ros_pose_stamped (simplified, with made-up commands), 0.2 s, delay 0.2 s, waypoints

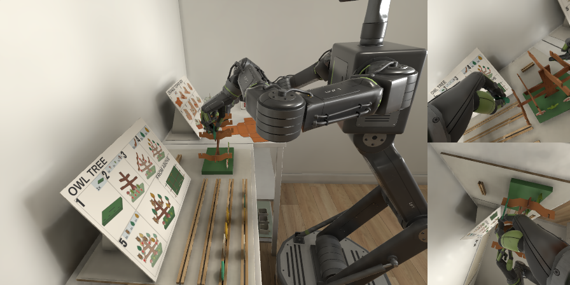R 577 -93 203, 41 82 40, -5 46 -89, 0, tips 32 78 95, 29 109 121, 6 40 64, -10 38 58, -22 37 55. L 508 111 223, 5 1 -100, -100 -9 -5, 0, tips 15 -40 125, 24 -52 126, 6 -53 125, -10 -43 56, -22 -42 51. Base. Camera 339 877 554, 20 -87 -44, -98 -19 -7
right_pose: {position: {x: 0.5774, y: -0.0932, z: 0.2027}, orientation: {x: -0.512, y: 0.191, z: -0.088, w: 0.833}}
right_gripper: {position: 0.0000}
right_thumb: {thumb_x: 0.0323, thumb_y: 0.0782, thumb_z: 0.0946}
right_index: {index_x: 0.0288, index_y: 0.1094, index_z: 0.1214}
right_middle: {middle_x: 0.0055, middle_y: 0.0402, middle_z: 0.0637}
right_ring: {ring_x: -0.0100, ring_y: 0.0375, ring_z: 0.0584}
right_little: {little_x: -0.0221, little_y: 0.0373, little_z: 0.0548}
left_pose: {position: {x: 0.5084, y: 0.1110, z: 0.2230}, orientation: {x: -0.737, y: 0.676, z: -0.015, w: 0.019}}
left_gripper: {position: 0.0000}
left_thumb: {thumb_x: 0.0146, thumb_y: -0.0396, thumb_z: 0.1245}
left_index: {index_x: 0.0241, index_y: -0.0519, index_z: 0.1259}
left_middle: {middle_x: 0.0059, middle_y: -0.0535, middle_z: 0.1252}
left_ring: {ring_x: -0.0100, ring_y: -0.0428, ring_z: 0.0558}
left_little: {little_x: -0.0219, little_y: -0.0416, little_z: 0.0508}
base: {forward: 0.0000, left: 0.0000, turn_left: 0.000}

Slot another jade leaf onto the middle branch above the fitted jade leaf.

right_pose: {position: {x: 0.5769, y: -0.0930, z: 0.2018}, orientation: {x: -0.512, y: 0.191, z: -0.089, w: 0.833}}
right_thumb: {thumb_x: 0.0326, thumb_y: 0.0780, thumb_z: 0.0949}
right_index: {index_x: 0.0291, index_y: 0.1094, index_z: 0.1214}
right_middle: {middle_x: 0.0055, middle_y: 0.0403, middle_z: 0.0644}
right_ring: {ring_x: -0.0100, ring_y: 0.0376, ring_z: 0.0583}
right_little: {little_x: -0.0215, little_y: 0.0373, little_z: 0.0547}
left_pose: {position: {x: 0.5432, y: 0.0363, z: 0.2730}, orientation: {x: -0.730, y: 0.683, z: -0.019, w: 0.021}}
left_gripper: {position: 0.0003}
left_thumb: {thumb_x: 0.0168, thumb_y: -0.0546, thumb_z: 0.1193}
left_index: {index_x: 0.0218, index_y: -0.0437, index_z: 0.1227}
left_middle: {middle_x: 0.0053, middle_y: -0.0465, middle_z: 0.1218}
left_ring: {ring_x: -0.0101, ring_y: -0.0431, ring_z: 0.0557}
left_little: {little_x: -0.0215, little_y: -0.0417, little_z: 0.0507}
base: {forward: 0.0004, left: 0.0001, turn_left: 0.000}
